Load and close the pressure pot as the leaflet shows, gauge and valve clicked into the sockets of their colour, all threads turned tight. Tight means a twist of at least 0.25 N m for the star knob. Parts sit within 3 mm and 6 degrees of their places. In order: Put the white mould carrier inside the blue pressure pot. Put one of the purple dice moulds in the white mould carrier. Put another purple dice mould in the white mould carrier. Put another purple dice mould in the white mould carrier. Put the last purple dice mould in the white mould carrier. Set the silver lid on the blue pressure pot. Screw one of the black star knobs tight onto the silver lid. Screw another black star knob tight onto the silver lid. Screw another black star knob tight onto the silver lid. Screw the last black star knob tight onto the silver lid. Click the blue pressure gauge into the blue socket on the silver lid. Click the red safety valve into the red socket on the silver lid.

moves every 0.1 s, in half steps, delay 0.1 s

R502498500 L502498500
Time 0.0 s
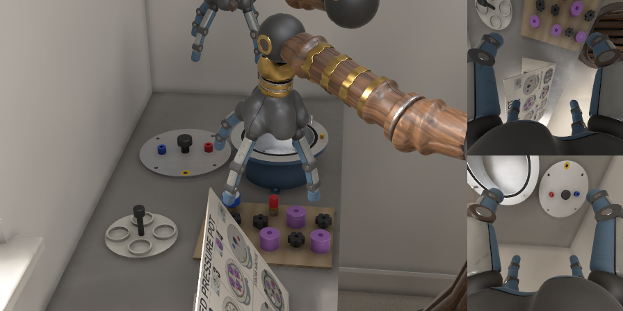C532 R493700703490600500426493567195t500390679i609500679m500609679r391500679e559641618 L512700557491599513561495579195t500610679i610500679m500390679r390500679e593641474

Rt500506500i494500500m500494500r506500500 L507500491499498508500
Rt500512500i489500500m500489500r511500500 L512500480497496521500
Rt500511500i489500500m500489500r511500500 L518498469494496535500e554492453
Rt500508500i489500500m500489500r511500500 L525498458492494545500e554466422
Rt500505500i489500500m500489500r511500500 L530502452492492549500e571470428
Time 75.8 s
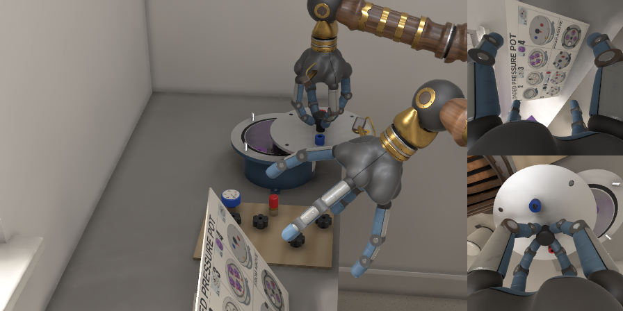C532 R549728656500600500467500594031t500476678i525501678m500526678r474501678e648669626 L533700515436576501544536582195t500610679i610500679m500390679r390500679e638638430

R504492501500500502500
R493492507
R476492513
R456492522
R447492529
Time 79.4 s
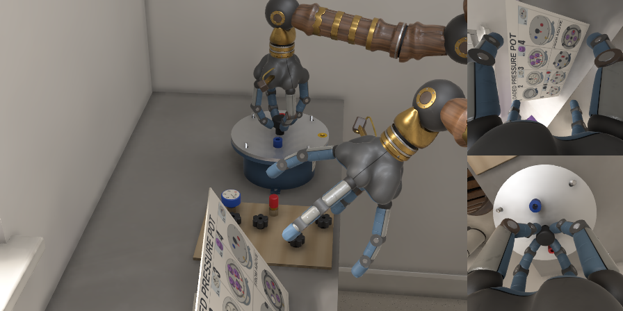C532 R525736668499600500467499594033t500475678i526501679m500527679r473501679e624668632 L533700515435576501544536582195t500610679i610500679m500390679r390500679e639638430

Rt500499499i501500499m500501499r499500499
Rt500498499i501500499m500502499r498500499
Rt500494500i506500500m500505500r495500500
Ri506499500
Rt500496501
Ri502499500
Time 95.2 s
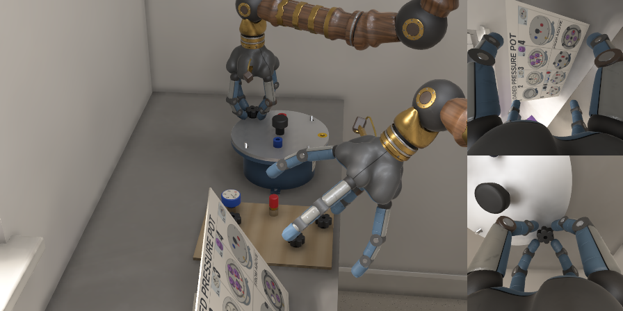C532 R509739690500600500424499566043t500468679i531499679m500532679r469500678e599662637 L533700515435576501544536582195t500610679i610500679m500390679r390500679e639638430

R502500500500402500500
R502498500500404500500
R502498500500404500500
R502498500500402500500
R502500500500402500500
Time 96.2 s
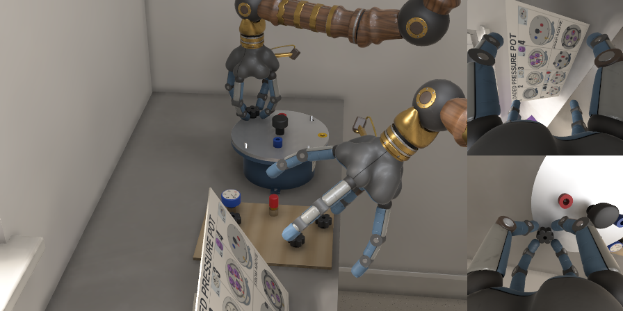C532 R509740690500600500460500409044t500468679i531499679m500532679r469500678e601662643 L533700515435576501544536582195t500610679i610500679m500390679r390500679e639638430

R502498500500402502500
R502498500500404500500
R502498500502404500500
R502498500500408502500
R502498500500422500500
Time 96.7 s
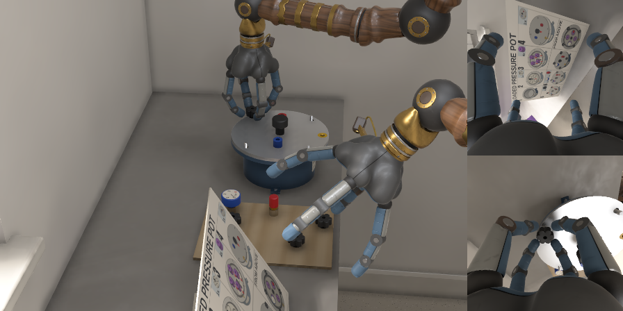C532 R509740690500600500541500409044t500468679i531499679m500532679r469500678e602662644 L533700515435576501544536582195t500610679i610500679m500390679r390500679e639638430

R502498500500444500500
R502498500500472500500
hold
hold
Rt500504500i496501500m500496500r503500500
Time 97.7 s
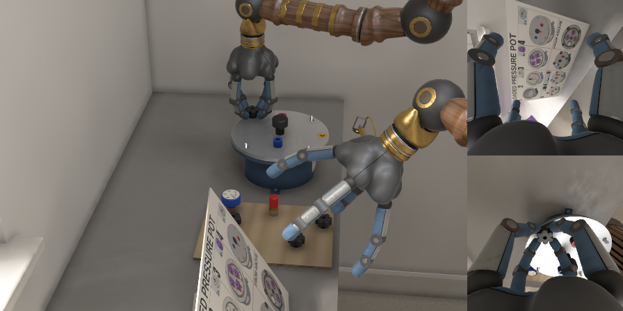C532 R509740690500600500571500430033t500474679i526500680m501526680r472500679e603662645 L533700515435576501544536582195t500610679i610500679m500390679r390500679e639638430

R502498500500564500500t500504497i491501495m499490495r509499496
R500500500500588500500t500510494i483501490m499483490r517499491
R500498500500596500500t500513493i479502488m499479488r521499488
R500496500500598500500r521498489
R500496500500598500500i480503489
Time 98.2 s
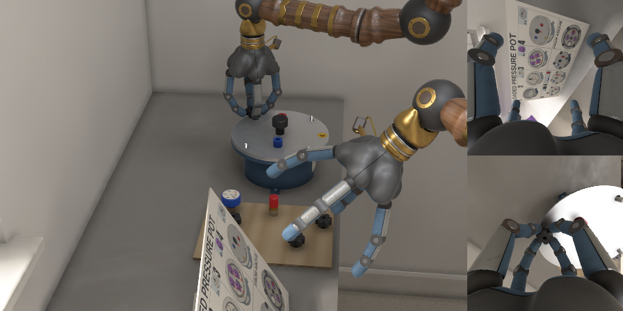C532 R509740690500600500497500400028t500477678i525498679m501524678r474501678e602662643 L533700515435576501544536582195t500610679i610500679m500390679r390500679e639638430

R500496500500598500500
R500496500500598500500i480504489r520497489
R500496502500598502500m498481489
R500496502500596502500
R502496502500596500500
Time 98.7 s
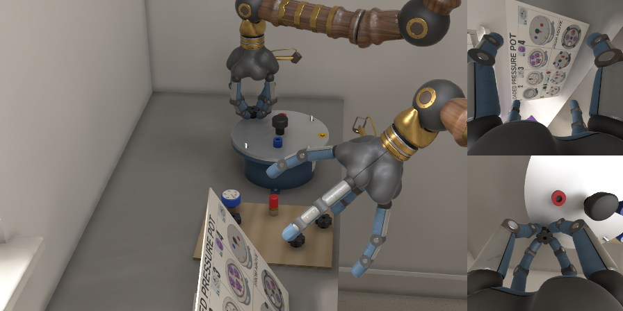C532 R509740690500600500424500435028t500477678i525499679m501524678r474501678e601662641 L533700515435576501544536582195t500610679i610500679m500390679r390500679e639638430

R500496502500598500500
R500496502500598500500i480505489r520496489
R502496502500598500500
R502496502500598500500
R502496502500598502500
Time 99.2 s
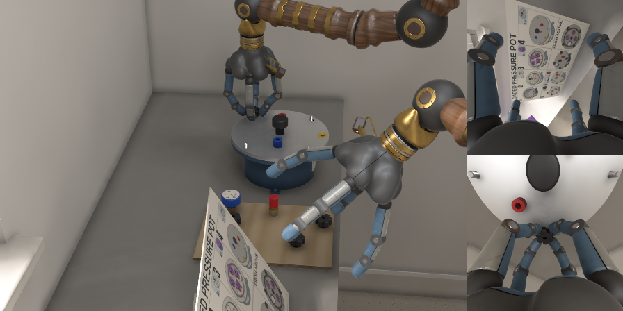C532 R509740690500600500405500532028t500477678i525499679m500524678r474501678e599662639 L533700515435576501544536582195t500610679i610500679m500390679r390500679e639638430

R502496502500598502500
R502496502500598500500
R502496502500598500500
R504496501500598500500
R504496501500598500500i480506489m498481490r520495490
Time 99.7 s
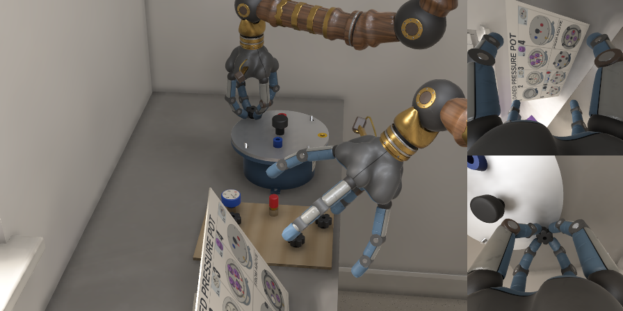C532 R508740690500600500461500592028t500477678i525499679m500524678r474501678e598661637 L533700515435576501544536582195t500610679i610500679m500390679r390500679e639638430

R504496499500598500500
R504496499500598500500
R504496499500596500500
R504496499500596500500e486496482
R504496499500598500500
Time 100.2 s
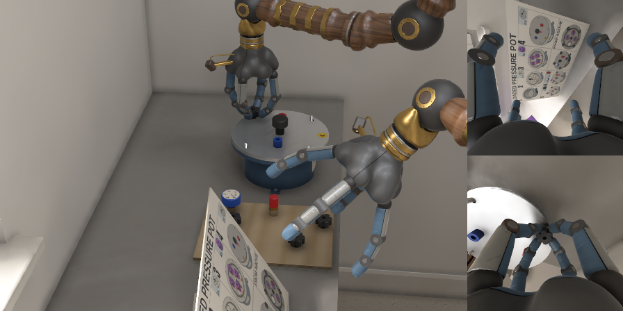C532 R508740690500600500550500586028t500476678i524500678m500524678r473500678e597661634 L533700515435576501544537582195t500610679i610500679m500390679r390500679e639638430

R504496499500598500500
R504496498500598500500
R504496498502598500500
R502496498502598500500
R502496498500592500500
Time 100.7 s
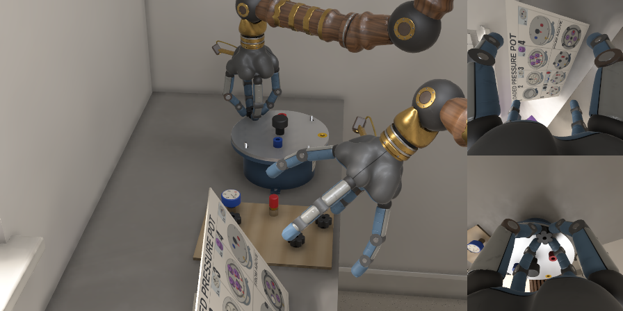C532 R509740690500600500599500510028t500476678i524500678m499524678r473500678e594660630 L533700515435576501544537582195t500610679i610500679m500390679r390500679e639638430

R502496498500574500500
R502496498500554500500
R502496498500528500500
Rt500511494m500481490r521496488
hold
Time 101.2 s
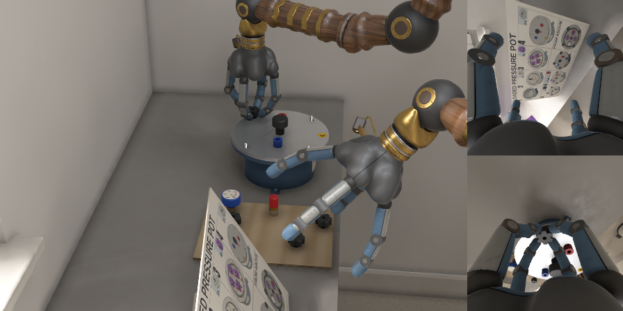C532 R509740690500600500592500460028t500476678i524500678m500524678r473500678e592659627 L533700515435576501544536582195t500610679i610500679m500390679r390500679e639638430

hold
Rt500508496i486504493m500487493r515497492
R502496498500496500500t500502499i496501498m500496498r505499498
Rt500499500i501500500m500501500r499500500
R502496498500492500500t500499500i501500500m500501500r499500500
R500496498500476500500t500498500i502500500m500501500r498500500
R502498500500458500500m500502500r498500500
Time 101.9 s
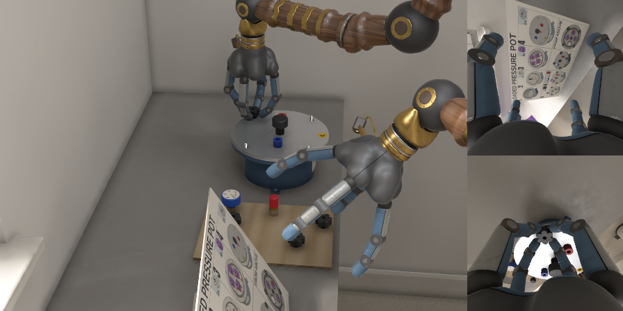C532 R509740690500600500593500463033t500474678i526500679m499526679r471500679e592659627 L533700515435576501544536582195t500610679i610500679m500390679r390500679e639638430

R502498500500434500500t500497499i503500499m500503499r497500500
R502498500500412500500r499500500
R502498502500404500500i502500500
R504500501500402500500i502500500m500501500
R504500499500402500500t500499501m501501500
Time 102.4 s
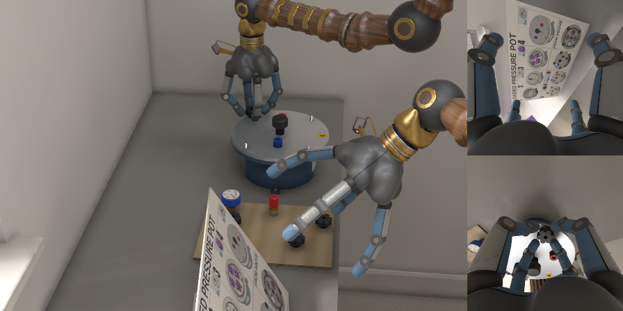C532 R509740690500600500593500537039t500471677i530500678m499530678r469500678e595660631 L533700515435576501544536582195t500610679i610500679m500390679r390500679e639638430

R502498500500402500500
R500498500500404500500t500499501r499500500
R502498500498404500500i501500501m500501501
R502498500498402500500
R502498502500402500500t500499500
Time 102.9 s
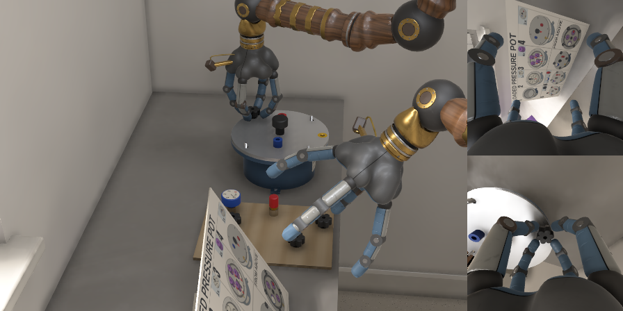C532 R509740690500600500534500594041t500469679i531500678m500531678r469500678e596661634 L533700515435576501544536582195t500610679i610500679m500390679r390500679e639638430

R502500500500402500500
R502498500500404500500
R502498500500404500500
R502498500500402500500
R502498500500402500500
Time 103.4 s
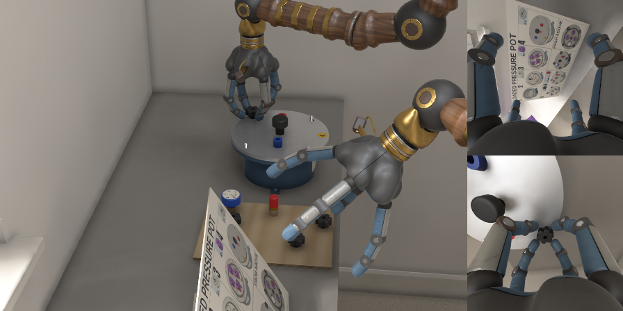C532 R509740690500600500437500578043t500468679i532500679m500531679r469500679e599662637 L533700515435576501544536582195t500610679i610500679m500390679r390500679e639638430

R502498502500404500500
R502498500500404500500
R502498500500402500500
R502498500500402500500
R502500500500402500500
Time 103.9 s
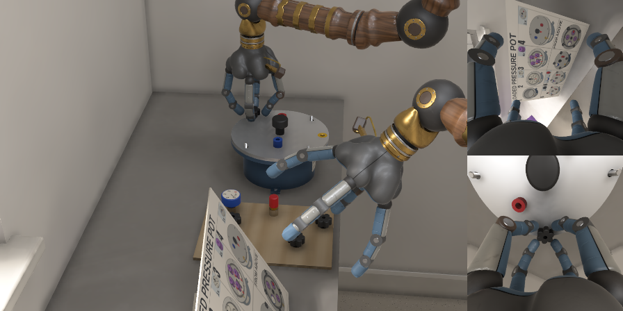C532 R509740690500600500400500505043t500468679i532500679m500531679r469500679e600662639 L533700515435576501544536582195t500610679i610500679m500390679r390500679e639638430

R502500500500402500500
R502498500500404500500
R502498500500404500500
R502498502500402500500
R502498500500402500500
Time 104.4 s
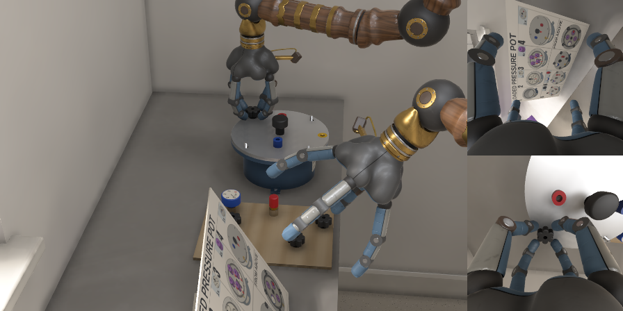C532 R509740690500600500436500423043t500468679i532500679m500531679r469500679e601662642 L533700515435576501544536582195t500610679i610500679m500390679r390500679e639638430

R502498500500404500500
R502498500500404500500
R502498500500402500500
R502498500500402500500
R502498500500406502500
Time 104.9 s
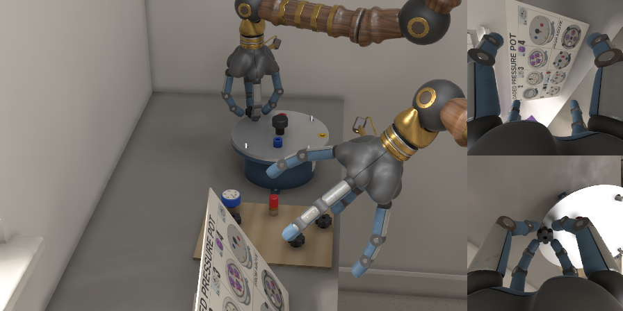C532 R509740690500600500534500406043t500468679i532500679m500531679r469500679e602662644 L533700515435576501544536582195t500610679i610500679m500390679r390500679e639638430

R502498500500424502500
R504498499500446500500
R502498500500470500500
hold
hold
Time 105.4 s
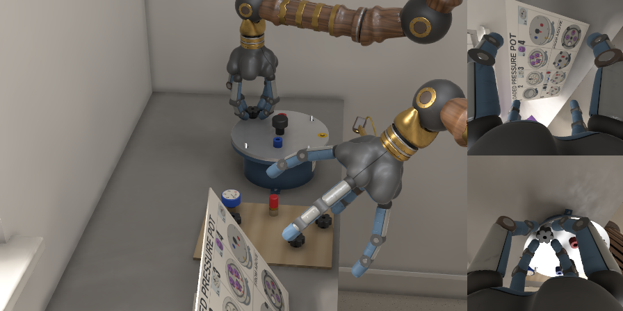C532 R509740690500600500577500436043t500468679i532500679m500531679r469500679e603662645 L533700515435576501544536582195t500610679i610500679m500390679r390500679e638638430

Ri499500499m500499499
R502498500500502500500t500505500i494500499m500494499r504500500
R502498500500504500500i495500500m500495500
R502498500500506500500t500505500i496500500r504500500
R502498500500510500500t500505500i495500500m500496500r505500500
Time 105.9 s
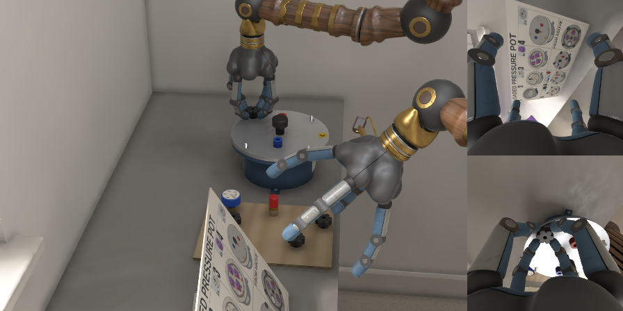C532 R509740690500600500575500434034t500473679i527500679m500527679r472500679e603662645 L533700515435576501544536582195t500610679i610500679m500390679r390500679e638638430

R502498500500522500500t500505500i495500500m500495500
R502500500500538500500t500502499i496500498m500496498r504500498
R502500500500564500500t500507496i488500494m499488494r511500494
R502500500500586500500t500512493i481500489m499481489r519500490
R502500500500596500500t500513493i480501489m499480489r520500490
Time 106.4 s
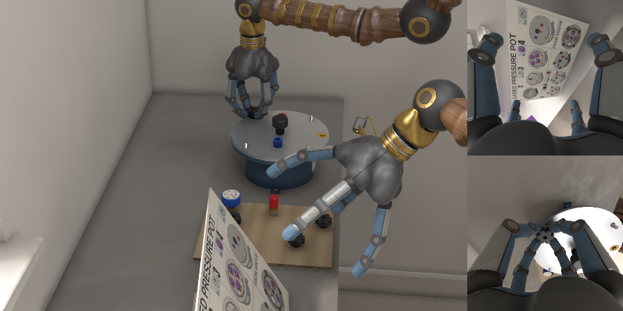C532 R509740690500600500544500410030t500475679i525500679m500525679r474500678e603662645 L533700515435576501544536582195t500610679i610500679m500390679r390500679e638638430

R502498500500598500500r519500490
R502498500500598500500
R502498500500598500500
R502498500500598500500
R502498500500598500500
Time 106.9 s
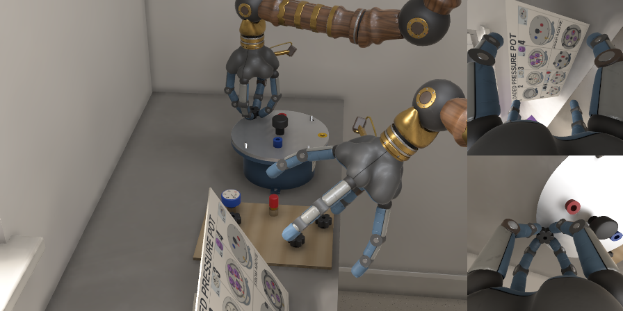C532 R509740690500600500454500411029t500476678i525500678m501525678r474500678e602662642 L533700515435576501544536582195t500610679i610500679m500390679r390500679e638638430

R500498500500598500500
R500498500500598500500
R502498500500596500500
R502498500500596500500
R502498502500598500500
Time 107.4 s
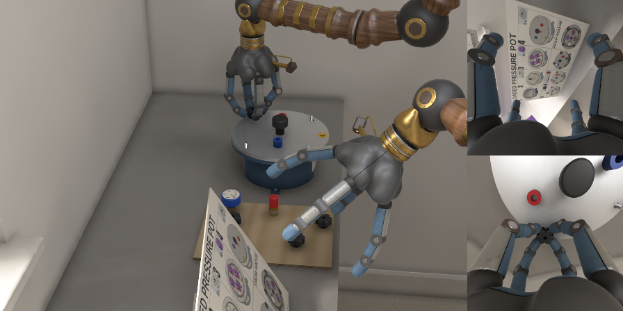C532 R509740690500600500400500493029t500476678i525500678m501525678r474500678e600662640 L533700515435576501544536582195t500610679i610500679m500390679r390500679e638638430

R502498502500598500500
R502498502500598500500i481499489
R502498502500598500500
R502498502500598500500
R502498500500598500500
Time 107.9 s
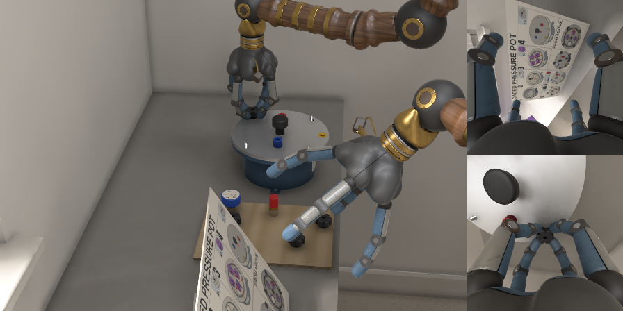C532 R509740690500600500429500570029t500476678i525500678m501525678r475500678e599662638 L533700515435576501544536582195t500610679i610500679m500390679r390500679e639638430

R502498500500598500500
R502498502500598500500
R502498502502598500500t500512493i481499490m497481490
R502498500502598500500
R502496500500596502500
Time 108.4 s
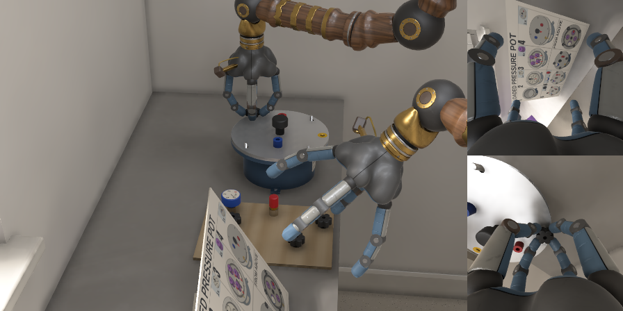C532 R509740690500600500524500597029t500475678i525500678m500524678r474499678e597661635 L533700515435576501544536582195t500610679i610500679m500390679r390500679e639638430

R504496499500596502500
R504498499500598500500e484494484
R502498500500598500500
R502496500500598500500
R502496500500598500500
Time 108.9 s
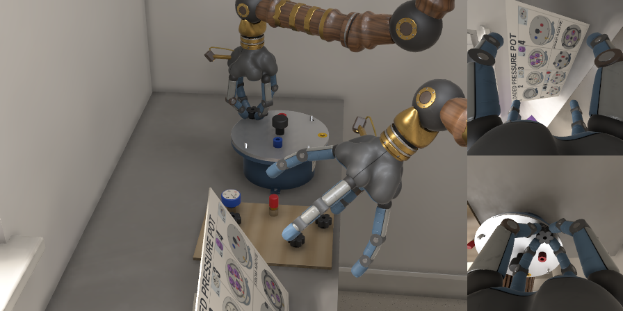C532 R509740690500600500588500547029t500475678i525499678m500524678r474499678e595661631 L533700515435576501544536582195t500610679i610500679m500390679r390500679e639638430

R502498500500598500500
R502496500500592500500
R502496500500576500500
R502496500500556500500
R502496500502530500500
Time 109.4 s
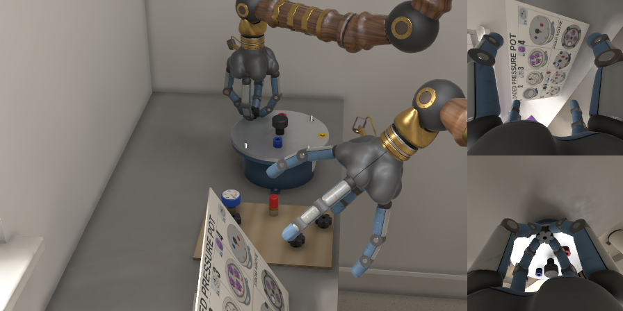C532 R509740690500600500595500468029t500475678i525500678m500524678r474499678e592659628 L533700515435576501544536582195t500610679i610500679m500390679r390500679e639638430

Rm498482490r518502490
R502496500500500500500
hold
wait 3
R502494500
hold
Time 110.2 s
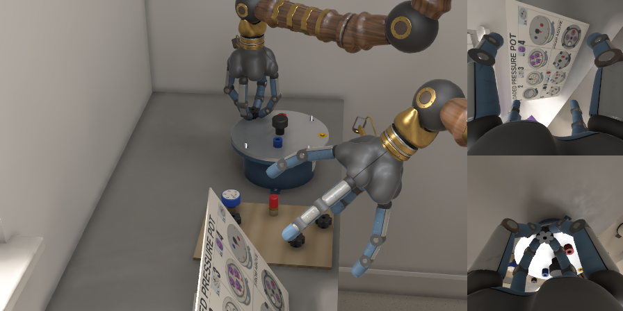C532 R509740690500600500592500460029t500475678i525500678m500524678r474499678e592659627 L533700515435576501544536582195t500610679i610500679m500390679r390500679e639638430

hold
R502494500500498500500t500509496i486499494m498487494r513502494
Rt500503499i496500498m499496498r504501498
R502494500500496500500t500499500i501500500m500501500r499500500
R502496500500492500500t500499500i501500500m500501500r499500500
R502496498500478500500t500498499i502500499m500501499r499500499
R502498500500460500500t500498499i502499499m500502499r498500499
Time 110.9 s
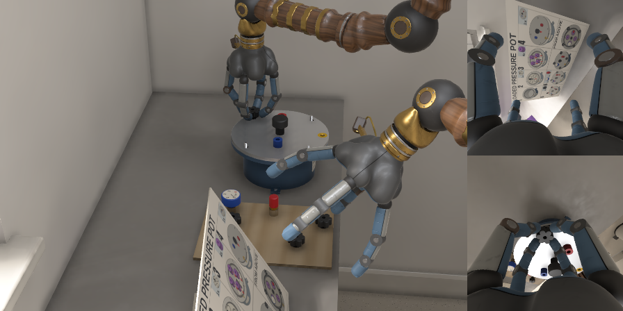C532 R509740690500600500593500463033t500474678i527500679m500526679r472499679e592659627 L533700515435576501544536582195t500610679i610500679m500390679r390500679e639638430

R502498500500434500500t500497500i503499500m500503500r497500500
R502500500500414500500i502499500m500503500
R502500500500404502500t500498500i502500500m500503500
R502498502500402502500t500498500m500503500r499501500
R502498500500402500500
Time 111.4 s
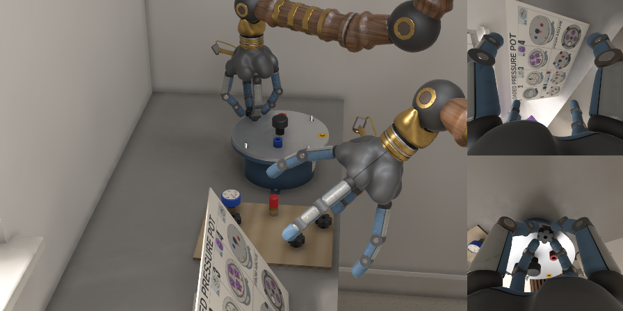C532 R509740690500600500596500528039t500470678i530499678m500529678r470499678e594660630 L533700515435576501544536582195t500610679i610500679m500390679r390500679e639638430

R502498500500402500500t500499501i501500501
R502500502500404500500t500499501m500501501r499500501
R502500500500404500500
R502498500500402500500
R504498501500402500500
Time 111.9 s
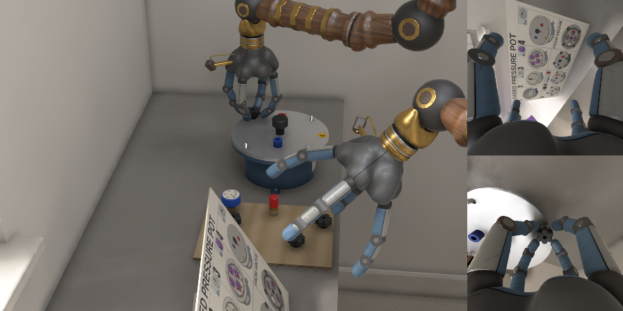C532 R508740690500600501525499597044t500468679i532499679m500532679r468500679e597661634 L533700515435576501544536582195t500610679i610500679m500390679r390500679e639638430

R502498500498404500500
R502498500500404500500
R502498500500402500500
R502498500500402500500
R502498500500402500500
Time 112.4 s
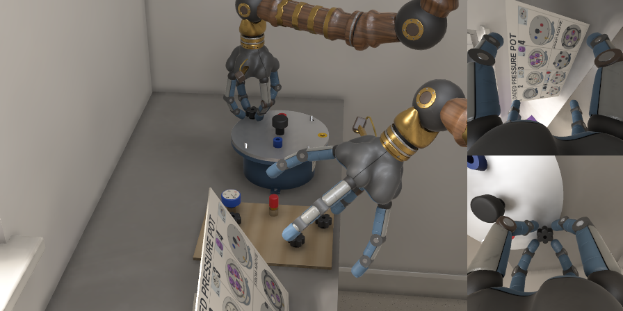C532 R509740690500600500437500578044t500468679i532499679m500532679r468500679e599662637 L533700515435576501544536582195t500610679i610500679m500390679r390500679e639638430

R502498500500402500500
R502500500500404500500
R502500500500404500500
R502498500500402500500
R502498500500402500500
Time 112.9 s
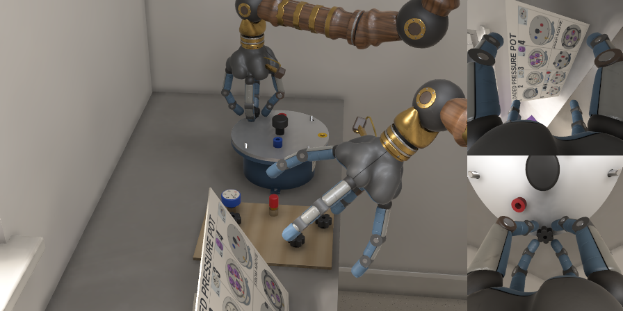C532 R509740690500600500400500505044t500468679i532499679m500532679r468500679e600662639 L533700515435576501544536582195t500610679i610500679m500390679r390500679e639638430

R502498500500410500500
R502498500500428500500
R502498500500450500500
R502498502500476500500
hold
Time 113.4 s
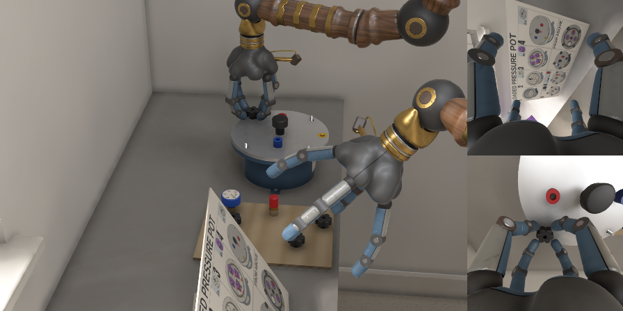C532 R509740690500600500425500434044t500468679i532499679m500532679r468500679e601662641 L533700515435576501544536582195t500610679i610500679m500390679r390500679e639638430

hold
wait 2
R502500500
hold
R502500500
hold
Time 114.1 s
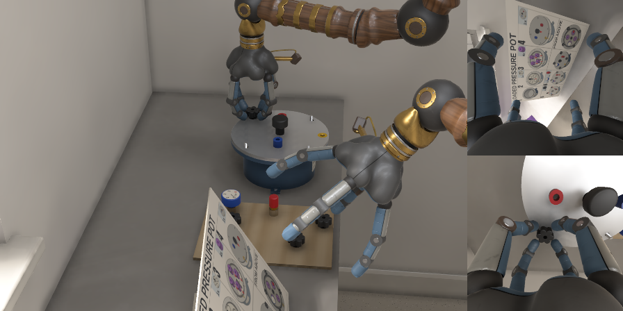C532 R509740690500600500425500434044t500468679i532499679m500532679r468500679e601662641 L533700515435576501544536582195t500610679i610500679m500390679r390500679e639638430

hold
Rt500502500i498501500m500498500r502500500
R502498500500502502500t500505500i495501500m500495500r506500500
R502498500500506502500t500505500i494500500m500495500
R502498500500510500500t500505500i494500500m500494500r506500500
R502498500500522500500t500505500i499500500m500494500r506500500
R502498500500538500500t500505500m500494500r501500499
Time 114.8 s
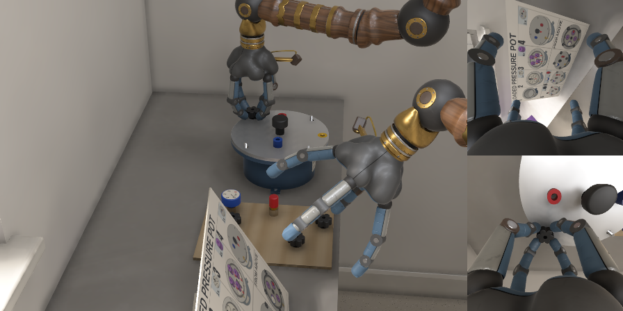C532 R509740690500600500421500439033t500474679i528500680m500526679r473500680e601662641 L533700515435576501544536582195t500610679i610500679m500390679r390500679e639638430

R502500500500564500500t500505497i489501495m500492496r509500495
R502500500500586500500t500515491i474500486m500478486r524500486
R502500500500576500500t500524485i462500476m499465476r536500477
R502498500500552500500t500527483i460500473m499462474r539500474
R502496500500536500500
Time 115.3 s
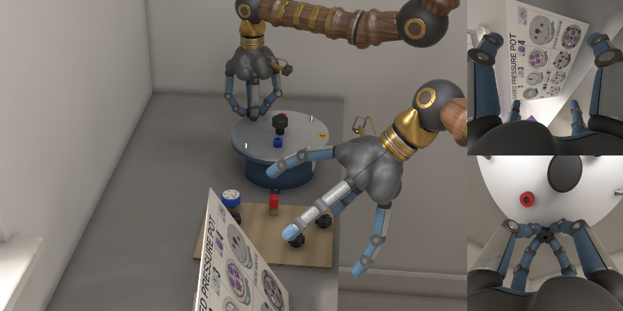C532 R509740690500600500400500496027t500477678i526501679m500524678r476499678e600662640 L533700515435576501544536582195t500610679i610500679m500390679r390500679e639638430

R502496500500532500500t500525484m500464475r538502474
R502496500500532500500i461497474
R502496500500532500500m501464475r538504474
R502496500500532500500
R502496500500550500500
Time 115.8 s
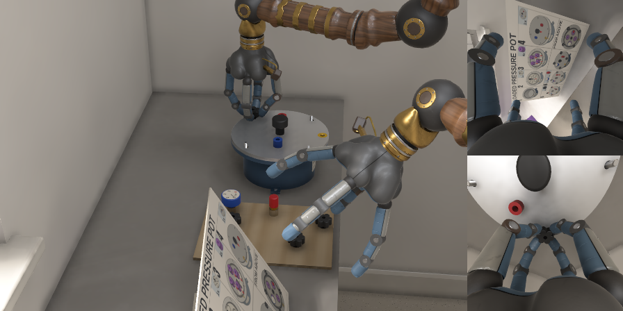C532 R509740690500600500404500527026t500477678i526501679m500523678r476498678e600662639 L533700515435576501544536582195t500610679i610500679m500390679r390500679e639638430

R502496500500578500500
R500496500500594502500i460496474
R500496498500598500500
R500496500500598500500
R500496500500598500500
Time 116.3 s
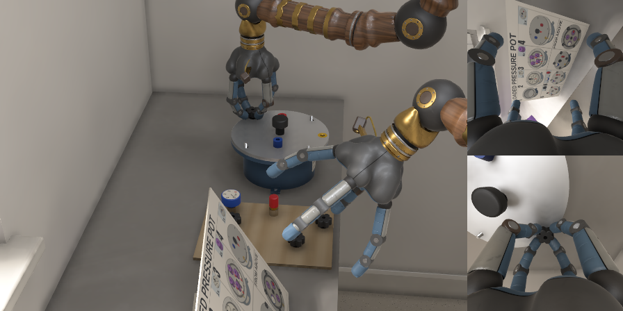C532 R509740690500600500451500587026t500477678i526501679m500523678r476499678e599662637 L533700515435576501544537582195t500610679i610500679m500390679r390500679e639638430

R500496500500596500500i461496474r538504475
R500496500500582500500
R500496500500562502500
R498496500500542502500
R498496500500526500500i459500473m493463475r535500476
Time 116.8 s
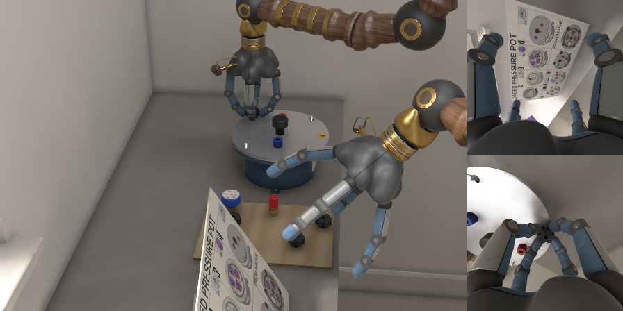C532 R509740690500600500522500597027t500477678i527498679m505524678r478502678e597661635 L533700515435576501544536582195t500610679i610500679m500390679r390500679e638638430

R496496502502518500500
R496496502502518500500i459502473m491463475r534498477
R496496502500518500500
R502498500500496500500m490463474r534497477
hold
